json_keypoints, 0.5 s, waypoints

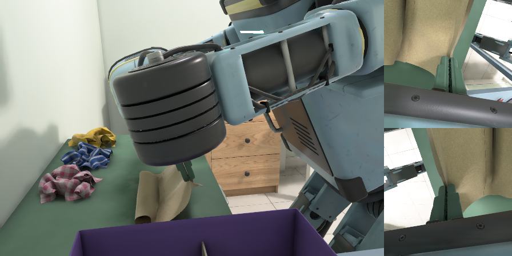R 317 -62 868, -32 -1 -95, 95 2 -32, 2. L 317 80 867, -31 -1 -95, -95 -2 31, 2. Base. Camera 371 716 1153, -10 -95 -28, -99 11 -4
{"right": {"points": [354.6, -61.2, 981.5, 306.3, -62.7, 871.1, 327.1, -62.2, 864.2]}, "left": {"points": [354.3, 80.9, 981.3, 306.8, 79.8, 870.6, 327.5, 80.2, 863.8]}, "base": [0.0, 0.0, 0.000]}

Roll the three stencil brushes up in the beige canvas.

{"right": {"points": [434.2, -60.4, 1010.5, 380.4, -61.8, 902.6, 401.7, -61.4, 894.4]}, "left": {"points": [433.8, 81.4, 1009.9, 380.8, 80.2, 901.6, 402.2, 80.7, 893.6]}, "base": [-0.1, 0.1, 0.000]}
